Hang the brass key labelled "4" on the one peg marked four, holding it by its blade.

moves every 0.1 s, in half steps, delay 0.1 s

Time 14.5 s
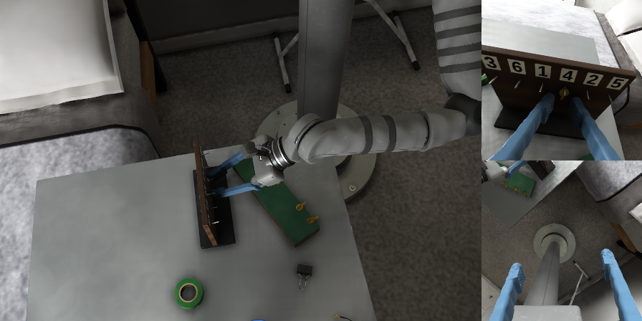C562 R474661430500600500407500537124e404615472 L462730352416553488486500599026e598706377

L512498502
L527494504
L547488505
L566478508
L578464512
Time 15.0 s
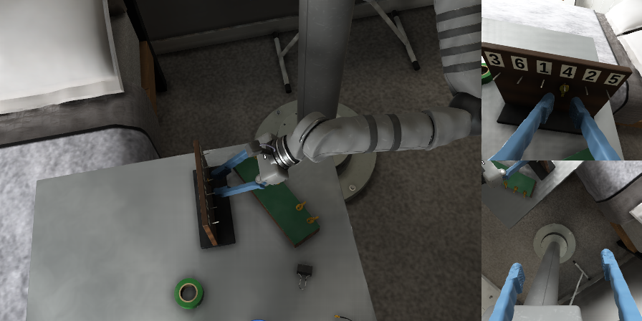C562 R474661430500600500407500537124e404615472 L464729353416553488486500599026e601705377

L582456512
L575454510
L559462508
L536474505
hold
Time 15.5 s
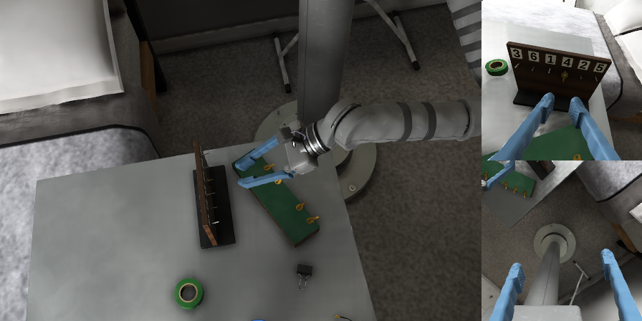C562 R474661430500600500407500537124e404615472 L480721355416553487485500599026e616700378

hold
hold
L500500500
hold
hold
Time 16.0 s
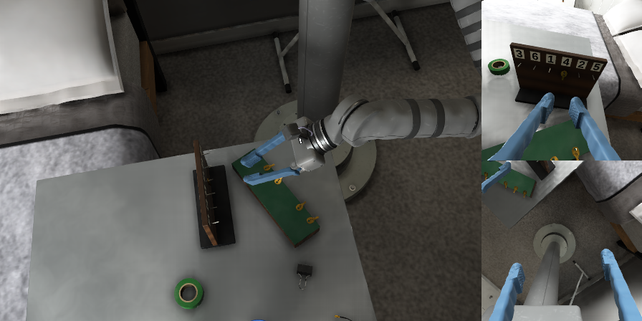C562 R474661430500600500407500537124e404615472 L482720355416553488486500599026e618698378

hold
hold
hold
hold
hold
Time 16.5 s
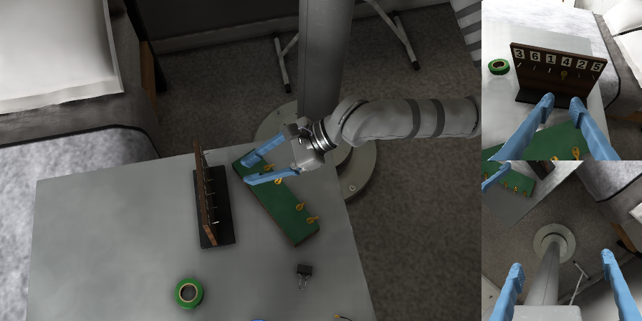C562 R474661430500600500407500537124e404615472 L482720355416553488486500599026e618698378

hold
hold
hold
hold
hold
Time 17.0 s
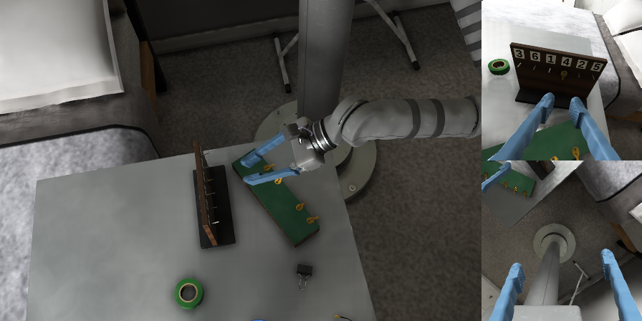C562 R474661430500600500407500537124e404615472 L482720355416553488486500599026e618698378

done
